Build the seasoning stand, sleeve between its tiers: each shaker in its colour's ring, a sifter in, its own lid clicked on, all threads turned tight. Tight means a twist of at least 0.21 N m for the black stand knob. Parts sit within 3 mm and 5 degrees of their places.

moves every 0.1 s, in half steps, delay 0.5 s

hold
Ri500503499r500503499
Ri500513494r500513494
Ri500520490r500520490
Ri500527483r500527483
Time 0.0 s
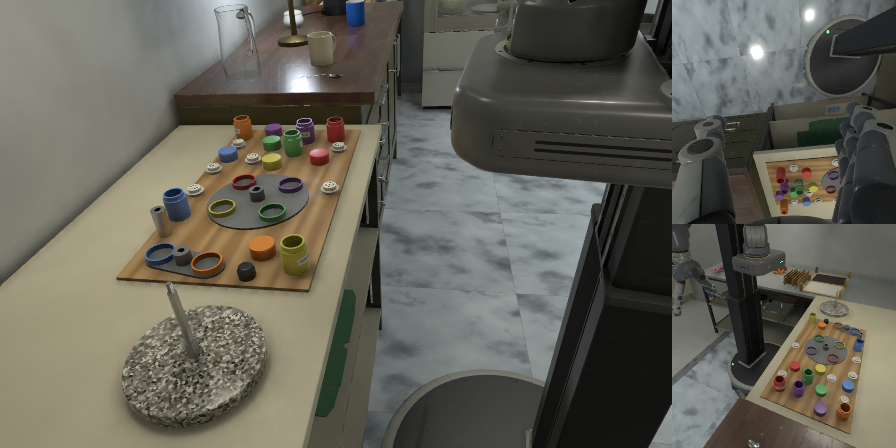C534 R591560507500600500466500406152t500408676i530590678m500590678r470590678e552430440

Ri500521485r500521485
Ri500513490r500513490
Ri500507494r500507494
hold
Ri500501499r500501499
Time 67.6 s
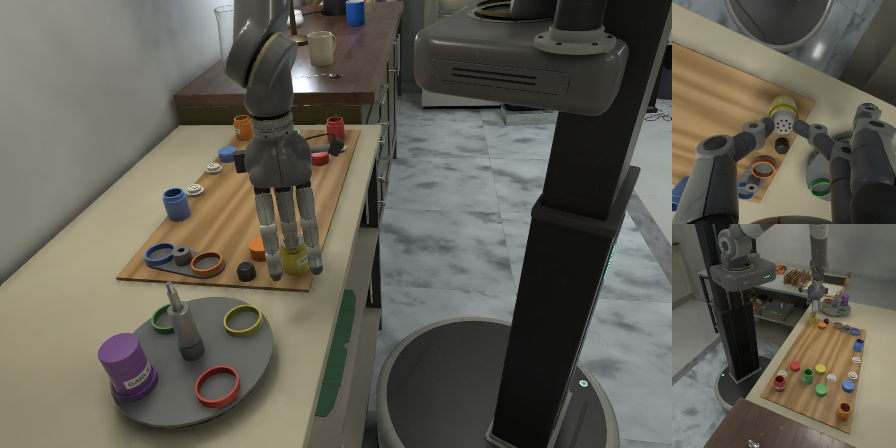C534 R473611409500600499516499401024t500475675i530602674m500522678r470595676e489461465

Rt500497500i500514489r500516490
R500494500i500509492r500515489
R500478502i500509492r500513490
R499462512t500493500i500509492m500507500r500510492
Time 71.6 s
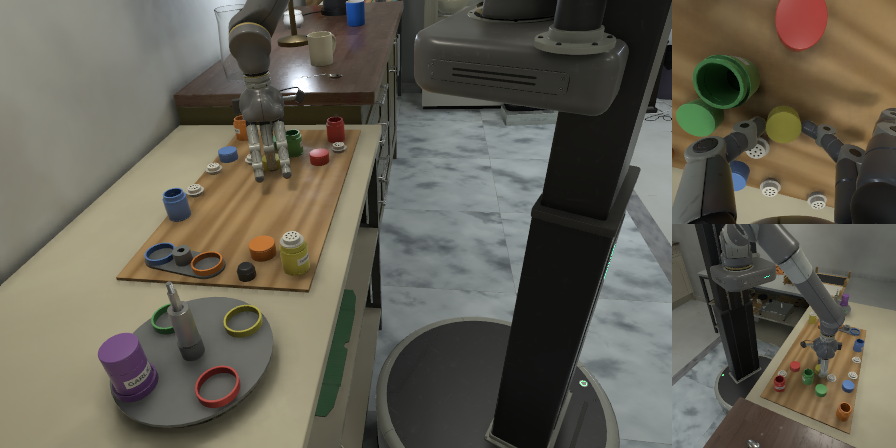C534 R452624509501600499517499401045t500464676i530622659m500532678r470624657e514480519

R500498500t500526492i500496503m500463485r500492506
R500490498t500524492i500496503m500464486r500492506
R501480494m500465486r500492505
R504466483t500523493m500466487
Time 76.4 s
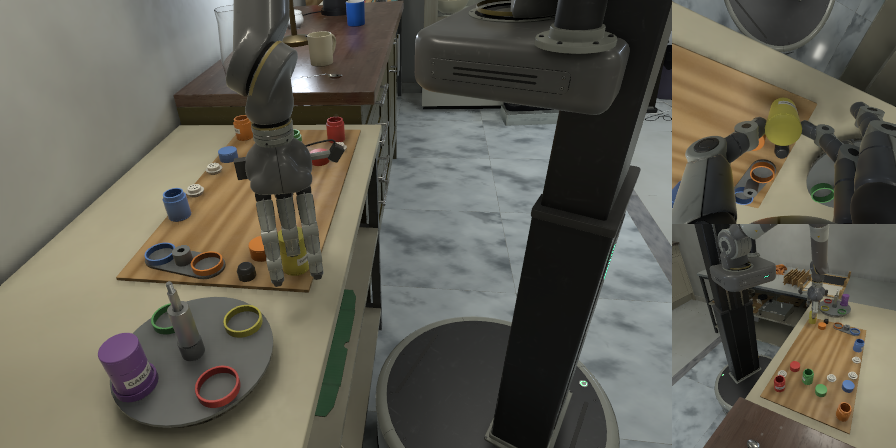C534 R473613409501600499516499401040t500466675i530595676m500530676r470594676e488463465

R500498500t500521493m500467487
Rt500521494
R499496498t500520494m500468488
R498490493
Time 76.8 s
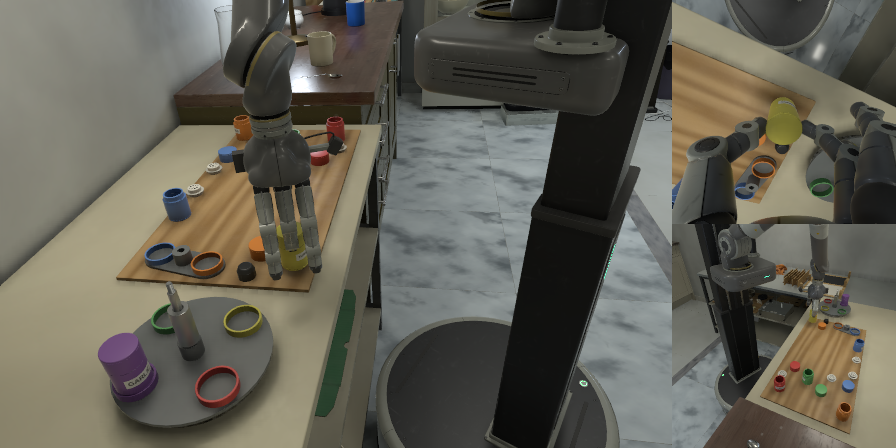C534 R473610409501600499516499401040t500467675i530595676m500531677r470594676e489461466

R494478484
R487466470
R479458452
R470458429e495502472
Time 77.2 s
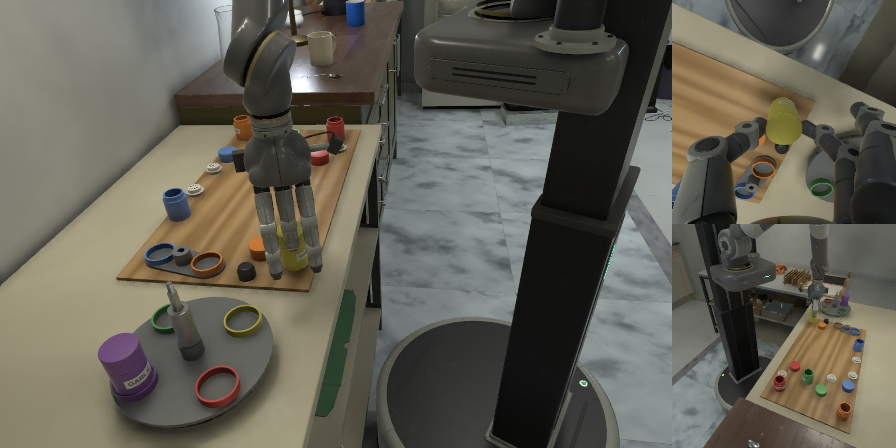C534 R473610409501600499516499401041t500467675i530595676m500531677r470594676e489461465

R462464412e485512459
R458472403e480520448
R460482406501500502500e477524443
R467496418e477530445
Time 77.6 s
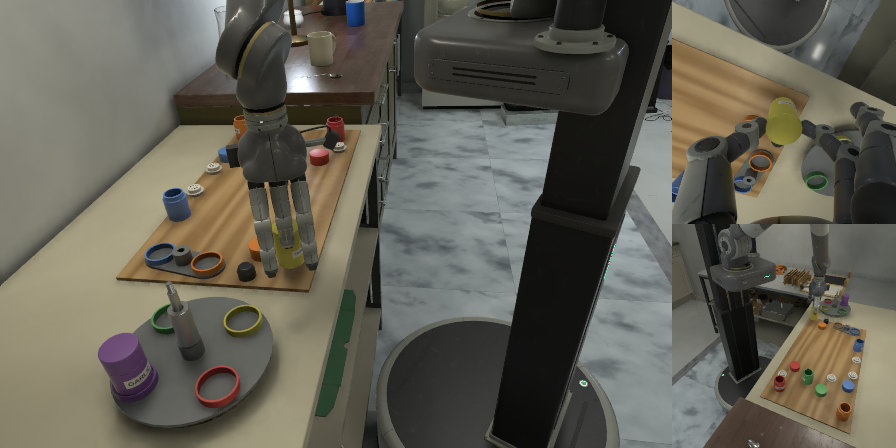C534 R470604404501600499516499401041t500467675i530595676m500531677r470594676e491458463

R473508436e481530452
R481518458
R489516477
R496508491
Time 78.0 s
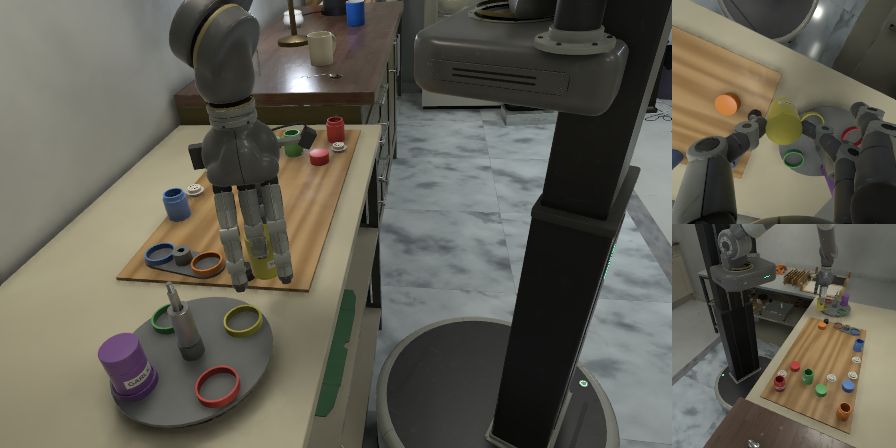C534 R463597388501600499516499401041t500467675i530595676m500531677r470594676e488461456

hold
hold
R500510502496500499500
R500520502494500499500
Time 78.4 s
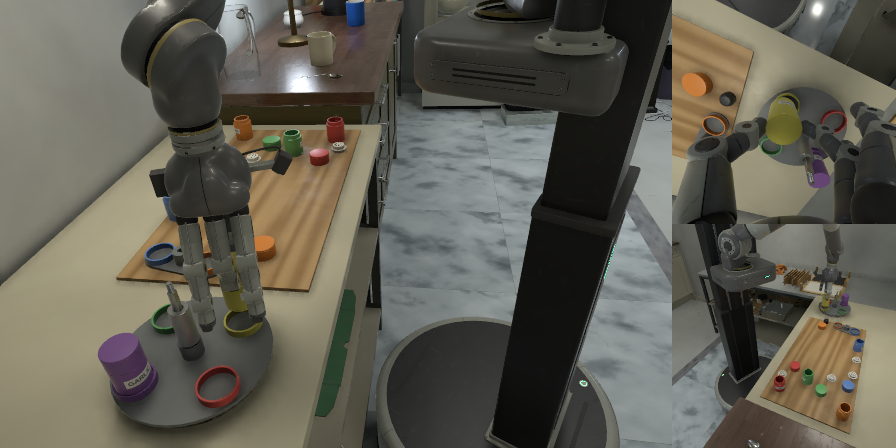C534 R457599373501600501516500401041t500467675i530595676m500531677r470594676e483468444

R500522502
R500518500498500500500
R500514500
R500514502
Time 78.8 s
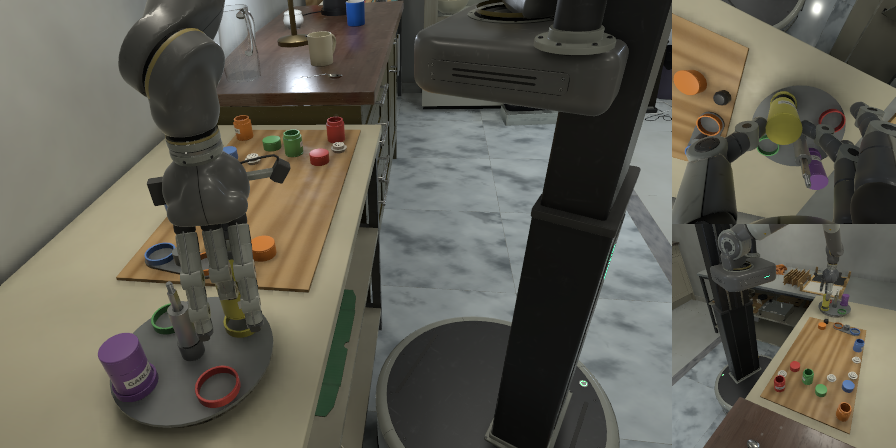C534 R456600372500600500516500401041t500467675i530595676m500531677r470594676e483468444

R500514502
R500514500
hold
hold
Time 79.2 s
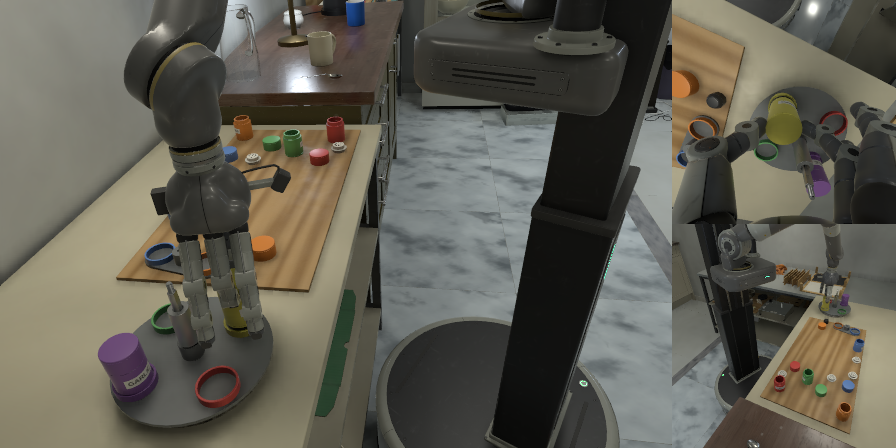C534 R456604372501600497516497401041t500467675i530595676m500531677r470594676e481472445

R502502500
hold
Rt500515496m500475492
R502500500t500505499m500491498
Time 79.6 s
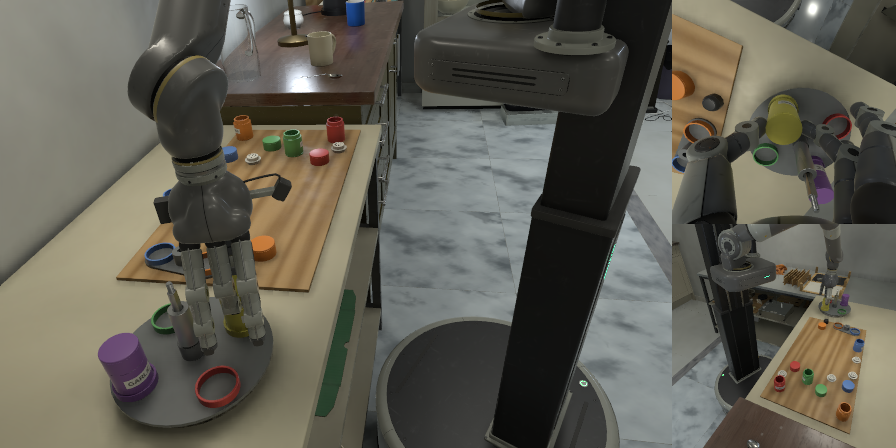C534 R456607372501600497516497401041t500467675i530595676m500531677r470594676e480473445

Rt500499500m500501500
R500500500t500498500m500502500
Rt500497500m500503500
Rt500496500m500503500
Rt500494500i500514493m500506500r500515492
Rt500496500i500517491r500520489
Ri500516490r500520488
R500494500i500516489r500515489
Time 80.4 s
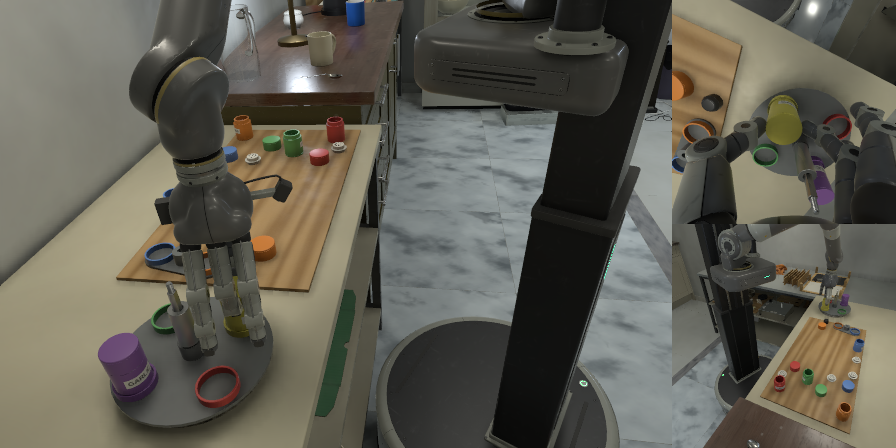C534 R456607372501600497516497401046t500464675i530595676m500533678r470594676e480473445

R500480500i500513490r500510492
R501460502i500509493r500507494
R501440504
R497436520t500504500i500503497m500496500r500502498
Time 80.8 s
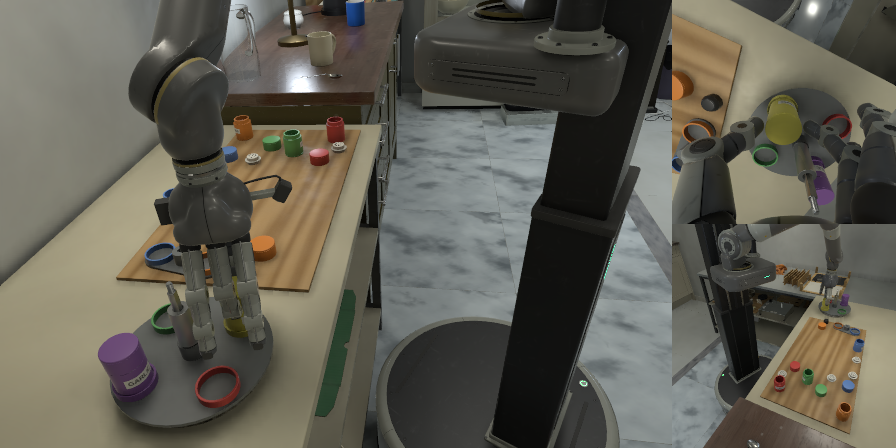C534 R456607372501600497516497401055t500460675i530606671m500538678r470607670e480473444

R493450552
R490472584t500504500m500495500r500501499e521474567
R488494600t500504500m500496500e517484572
R487508604t500501500m500498500e516490568
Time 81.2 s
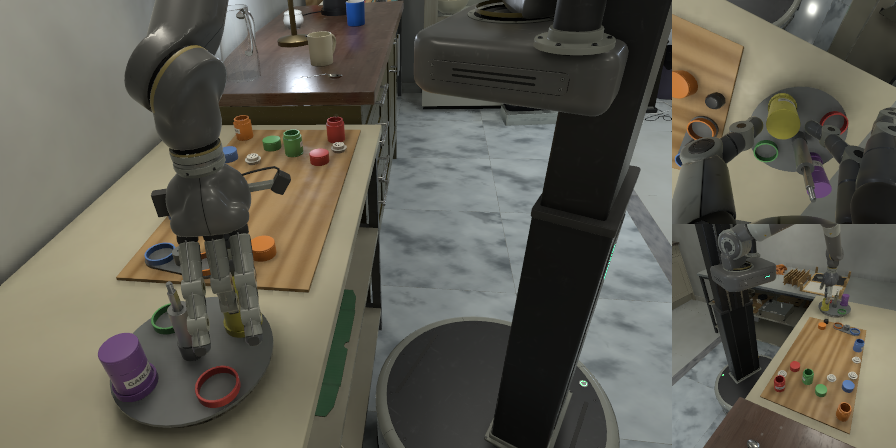C534 R456601372501600497516497401057t500459675i530622660m500539678r470623658e483468446

R487512602502500500500t500508498i500502498m500488497r500496503e517492564
R487512604t500500501i500504496m500499500r500501500
R487512604t500507499i500502498m500490498r500498502
R487512604t500499501i500505496m500504502r500502498
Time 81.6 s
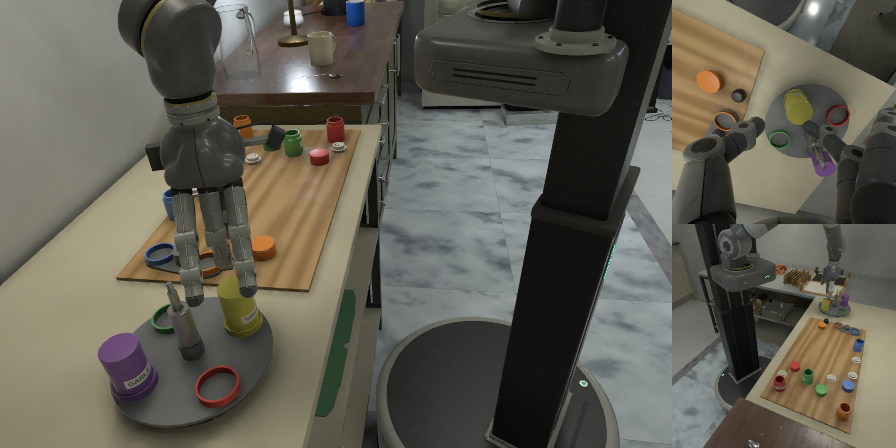C534 R455592385501600497516497401049t500463675i530621660m500535678r470624657e488461459

R487510602
R487510602
R487512604i500504496m500502500
R487512604502500500500i500503497
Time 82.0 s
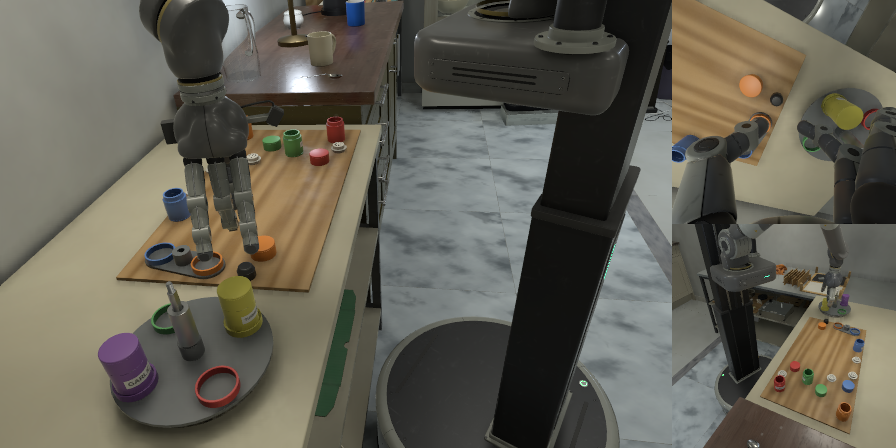C534 R452594405500600497517497401037t500467675i530620661m500528676r470622659e491460470

R487510604e526510552
R487510602
R487512602
R487512602
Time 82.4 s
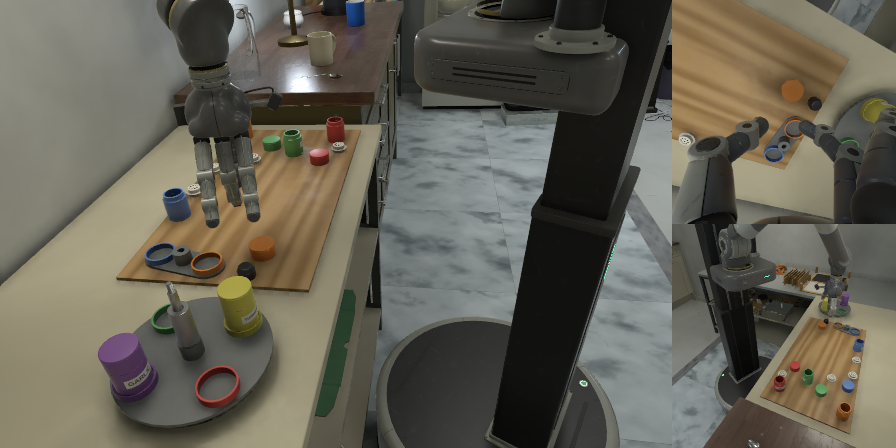C534 R449597428501600498517497401041t500467676i530622659m500531678r470624657e497459483

R485512601502500500500
R487512604
R487510604
R487510604
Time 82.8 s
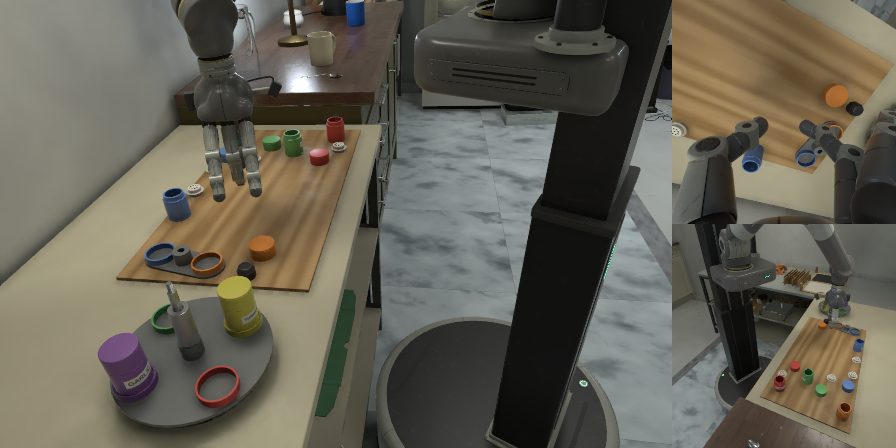C534 R446599454500600498517498401042t500466676i530622659m500532678r470624657e504462497

R487512602e521526538
R487514602502500500500e519530538
R487516602e516530535
R486520598e511532530
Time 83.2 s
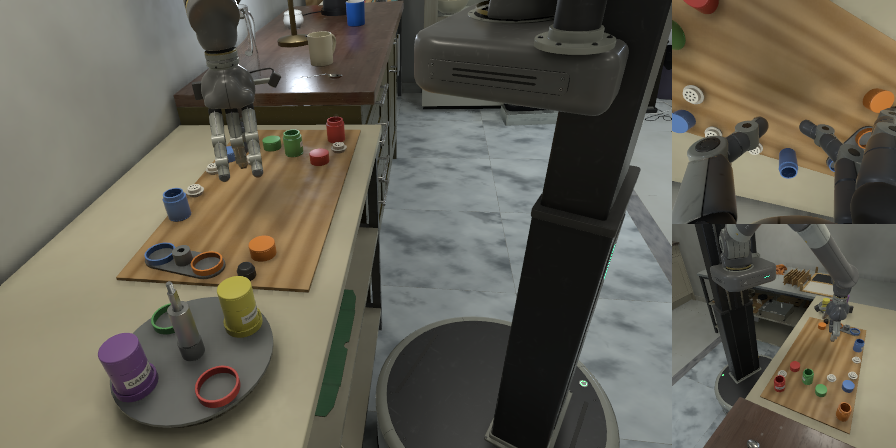C534 R443602476500600498517498401042t500466676i530622659m500532678r470624657e510465507

R490528582e504536524
R493532562e500536518
R494530540e497528512
R497522522e497518505
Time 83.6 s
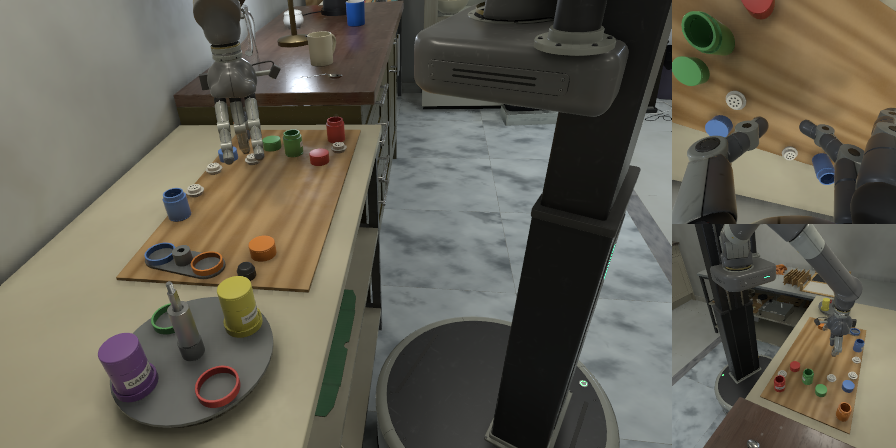C534 R441604496501600499517499401042t500466676i530622659m500532678r470624657e513470513

R498512508e498508501
R500502500502500500500e498500500
hold
hold
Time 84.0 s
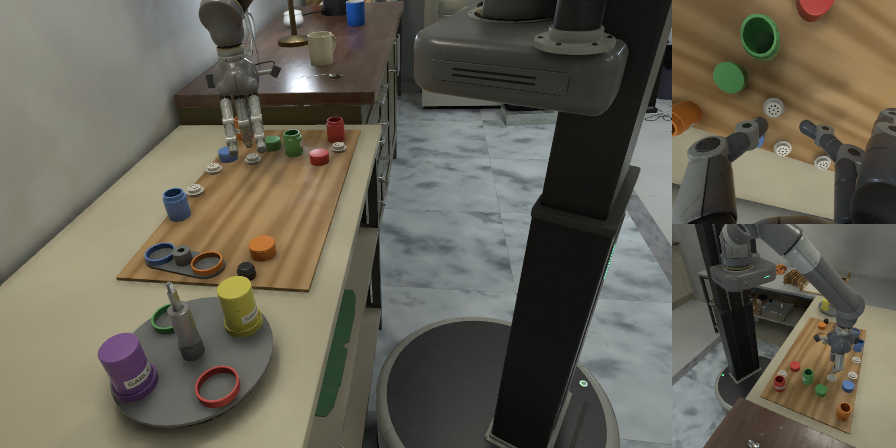C534 R439610514501600499517498401042t500466676i530622659m500532678r470624657e515478519

R500520500
R498536500
R499540498
R500534500t500504500i500502498m500496500
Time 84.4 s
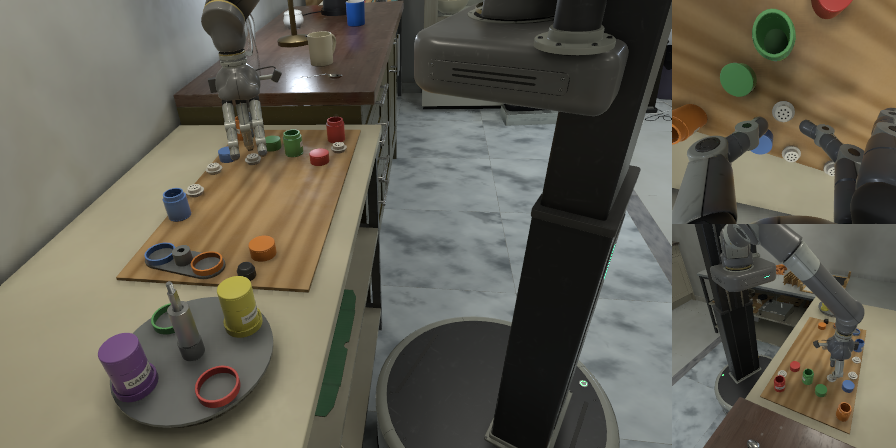C534 R438613517500600499517499401042t500466676i530622659m500532678r470624657e514481520

R502526500t500511500m500489500
R500518500t500503499m500495499r500499501
R500510500t500502500i500503497m500498500r500501500
R500504500t500504500m500496500
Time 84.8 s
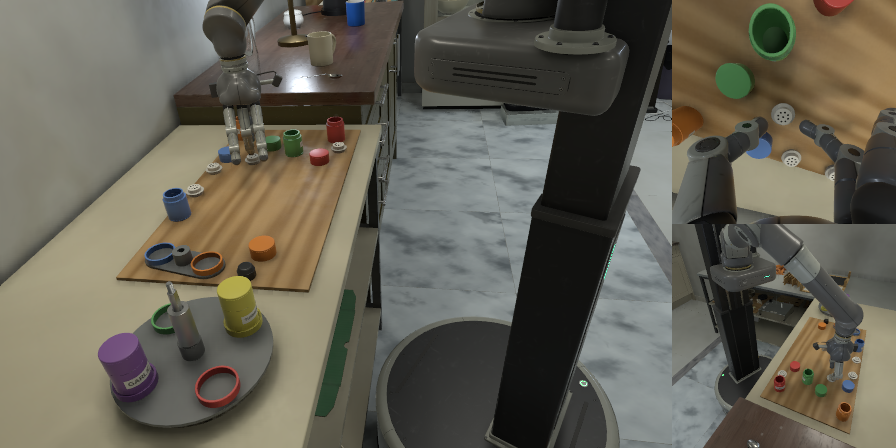C534 R438617517501600499517499401042t500466676i530622659m500532678r470624657e513483520

Rt500504501m500501501
Rt500499500m500499500r500499501
Rt500503499i500502498m500493498r500497502
Rt500504498i500499500r500495505
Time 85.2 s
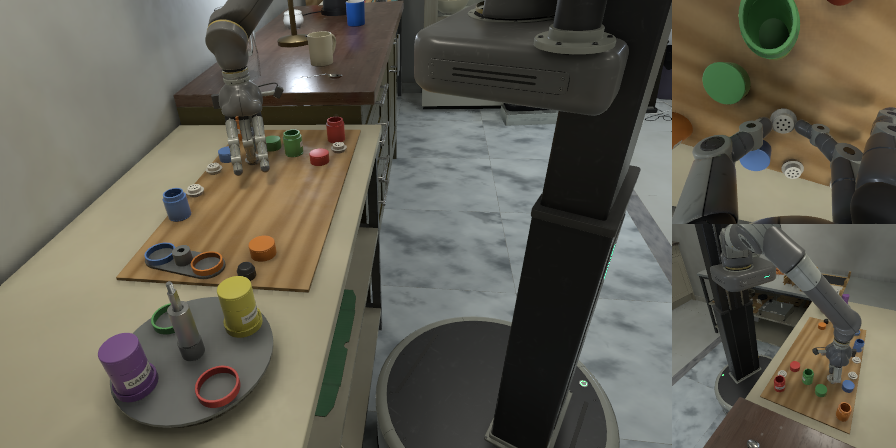C534 R438624517501600499517499401029t500472675i530621660m500524677r470624657e511488520

R500500500i500499501m500492498r500494505
R502492500t500506499i500499500m500492498r500492506
R504484501500502500500t500506499i500499500m500491498r500493506
R512468503500506500500t500507498i500498501m500491497r500492506
R521456507500508500500t500508497i500492505m500489496r500493505
